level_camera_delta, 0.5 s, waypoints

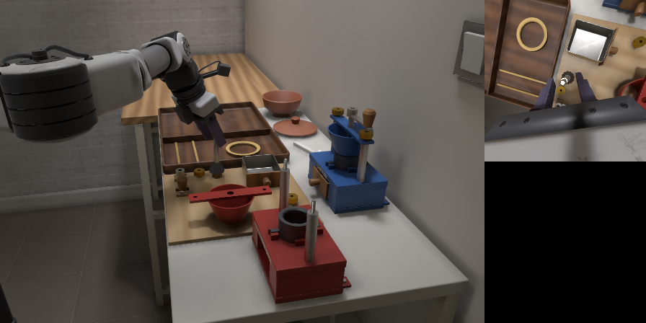R -67 368 881, 33 91 26, 63 0 -78, 40. Camera 1328, 0 44 90, 100 1 0

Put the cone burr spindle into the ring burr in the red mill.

R504510502500501501460
